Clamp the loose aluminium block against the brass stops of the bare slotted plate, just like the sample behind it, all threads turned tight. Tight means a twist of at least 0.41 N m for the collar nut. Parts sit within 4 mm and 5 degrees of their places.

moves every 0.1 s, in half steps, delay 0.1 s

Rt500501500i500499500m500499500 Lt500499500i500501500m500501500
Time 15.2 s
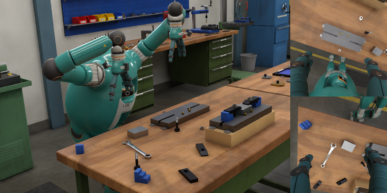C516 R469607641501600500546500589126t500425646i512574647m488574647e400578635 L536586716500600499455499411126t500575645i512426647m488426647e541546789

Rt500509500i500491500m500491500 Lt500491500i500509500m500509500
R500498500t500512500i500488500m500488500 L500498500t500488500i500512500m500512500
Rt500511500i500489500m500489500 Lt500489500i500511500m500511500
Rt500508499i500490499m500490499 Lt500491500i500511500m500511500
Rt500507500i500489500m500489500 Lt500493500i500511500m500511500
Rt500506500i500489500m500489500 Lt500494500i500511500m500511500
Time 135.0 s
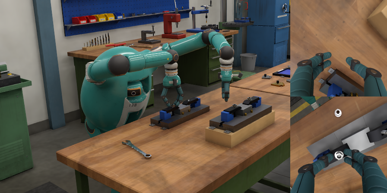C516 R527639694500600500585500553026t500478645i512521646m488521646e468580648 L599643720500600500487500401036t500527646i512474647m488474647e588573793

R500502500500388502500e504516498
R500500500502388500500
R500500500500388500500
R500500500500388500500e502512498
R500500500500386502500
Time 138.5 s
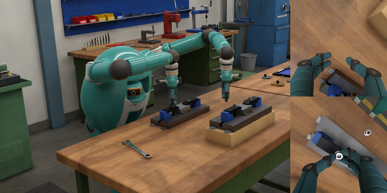C516 R527639694500600500538500592010t500486645i512513646m488512646e469582647 L599643720500600500487500401036t500527646i512474647m488474647e588573793

R500500502500612498500e498484502
R500498502500612500500
R500498502500612500500
R500500502500612500500e498480506
R498500502500612500500
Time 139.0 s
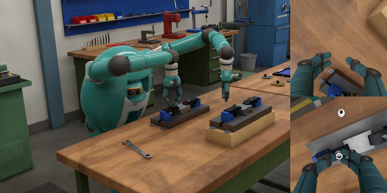C516 R527639694500600500597500525010t500486645i512513646m488512646e468578648 L599643720500600500487500401036t500527646i512474647m488474647e588573793

R498498502498612500500
R500498502498612500500
R502498502500612498500e501480508
R502498500500614498500
R500498500500614500500e499478508
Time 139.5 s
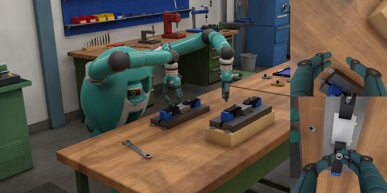C516 R527639695500600500563500422010t500486645i512513646m488512646e468573650 L599643720500600500487500401036t500527646i512474647m488474647e588573793

R500498500500610500500
R502498502500612498500e499476510
R502498502498612498500
R502498500500606500500
R500498500500568500500
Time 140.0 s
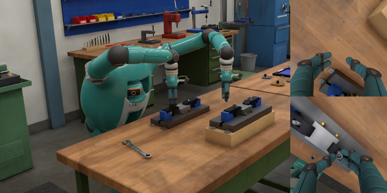C516 R527639695500600500477500403010t500486645i512513646m488512646e468568652 L599643720500600500487500401036t500527646i512474647m488474647e588573793

R500498500
hold
hold
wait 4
R500496502t500504499i500497499m500497499
Rt500499500i500499500m500499500
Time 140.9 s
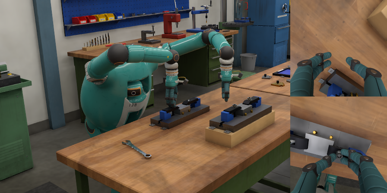C516 R527639695500600500458500409010t500486645i512513647m488512646e468567652 L599643720500600500487500401036t500527646i512474647m488474647e588573793

R500494500t500498500i500501500m500502500
R500494500t500497500i500503500m500503500
R500496500t500496500i500504500m500505500
R500494500t500494500i500508500m500508500 L498500500
R500488500t500494500m500507500 L482496501
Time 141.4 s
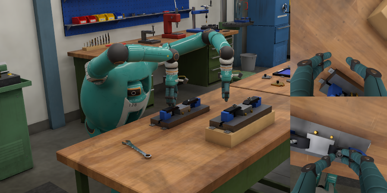C516 R527638695500600500458500409017t500482646i512516647m488515646e467567652 L599643720500600500487500401036t500527646i512474647m488474647e588573793

R500484498t500496500 L460490503
R496484494500502500500m500503500 L426480503
R489488483500504500500 L398474503
R475494458500508500500e461494485 L378472505
R461500431500514500500e438498474 L372474505
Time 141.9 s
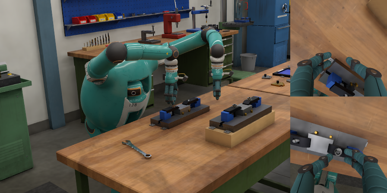C516 R525634691500600500455500410028t500477646i512522647m488521646e463565651 L578638720500600500487500401036t500527646i512474647m488474647e587569794

R450502409500520500500 L372480505
R443504396500522500500 L370488507
R440508392500522500500 L372496507e475470454
R438512392500522502500 L372502505
R438514392500522502500 L372514505502500500500
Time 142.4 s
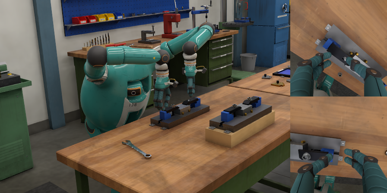C516 R511636664500600500439500421028t500477646i512522647m488522646e439569643 L543635721500600499487499401036t500527646i512474647m488474647e581560783

R440516392498522500500e423518491 L376528505
R440516392498522500500e430514497 L394548503
R440514392500522500500e438512500 L420562504
R440514394500522500500 L454554503
R440516394498522502500 L482536501
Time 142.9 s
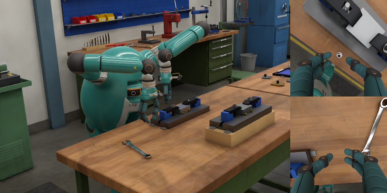C516 R497640637500600501425501433028t500477646i512522647m488522646e421574641 L518646722501600500487501401036t500527646i512474647m488474647e572560764

R443516398498522502500 L496518500
R449512407498520500500 L500506500
R461508431498514500500
R475506456500510500500
R489504481
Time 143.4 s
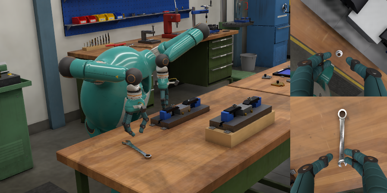C516 R484643614500600500415500447028t500477646i512522647m488522646e415577641 L517650722500600500487500401036t500527646i512474647m488474647e572562763

R498502494
hold
hold
hold
hold
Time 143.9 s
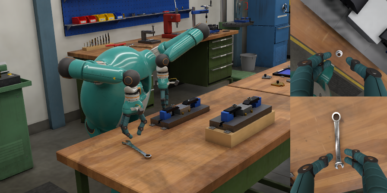C516 R483643612500600500414500448028t500477646i512522647m488522646e415578641 L517650722500600500487500401036t500527646i512474647m488474647e572562763

hold
R502500500
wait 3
Rt500497501i500502501m500503501
Rt500485504i500515503m500515504
Rt500470505i500533504m500533505
Rt500457501i500545500m500541501
Rt500462496i500538496m500539496
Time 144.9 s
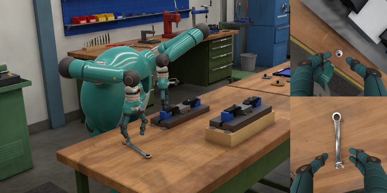C516 R483643612500600500414500448097t500443650i512558651m488556651e415578641 L517650722500600500487500401036t500527646i512474647m488474647e572562763

Rt500475495i500524495
Rt500488496
hold
hold
L498508500
